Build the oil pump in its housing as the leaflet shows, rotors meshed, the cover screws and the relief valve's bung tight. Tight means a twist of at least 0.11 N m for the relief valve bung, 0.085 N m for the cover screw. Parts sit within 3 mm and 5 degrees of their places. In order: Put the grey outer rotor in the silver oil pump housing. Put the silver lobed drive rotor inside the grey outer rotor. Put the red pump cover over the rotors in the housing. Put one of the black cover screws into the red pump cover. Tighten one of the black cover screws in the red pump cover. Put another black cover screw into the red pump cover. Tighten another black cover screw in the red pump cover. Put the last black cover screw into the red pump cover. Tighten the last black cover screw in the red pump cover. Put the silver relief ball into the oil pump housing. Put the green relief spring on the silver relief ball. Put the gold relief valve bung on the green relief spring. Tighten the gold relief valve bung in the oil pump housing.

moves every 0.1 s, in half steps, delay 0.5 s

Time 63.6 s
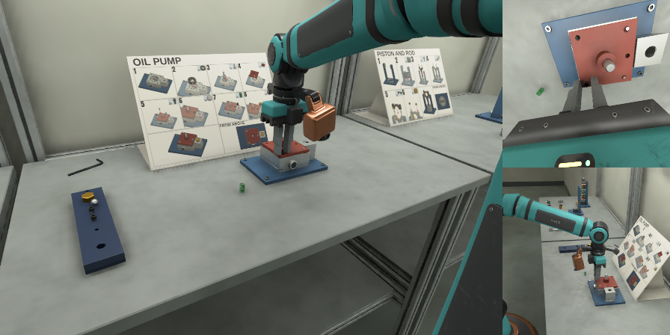C526 R524574427500600500575500567016

R501498496502364499500
R501498496503364501500
R501498496503362501500
R499496498501362502500
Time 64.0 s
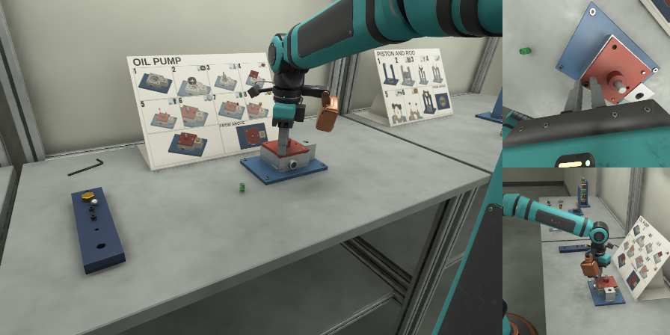C526 R524574427500600499501501600016

R499496498500362500500
R501496497500364500500
R501498497500364500500
R501498497501364502500
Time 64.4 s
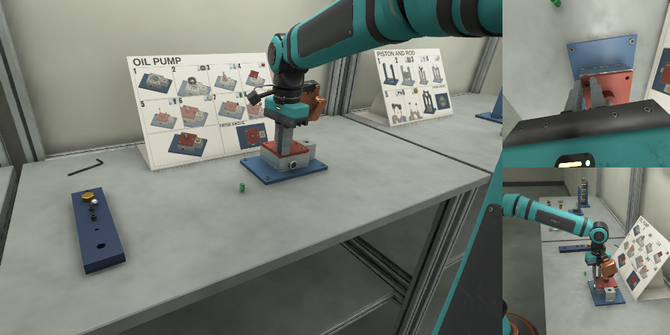C526 R524574427500600500427500569016

R499498498501362502500
R501496497501362502500
R501496497500364500500
R501496497500364500500
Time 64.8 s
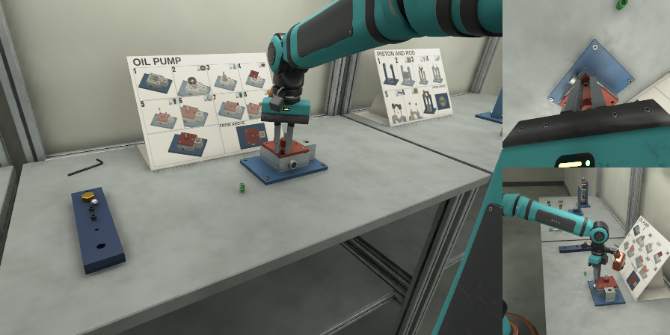C526 R524574427500600499400500492016

R499498498500364500500
R499498498500362500500
R499498498500362500500
R499496498500362500500
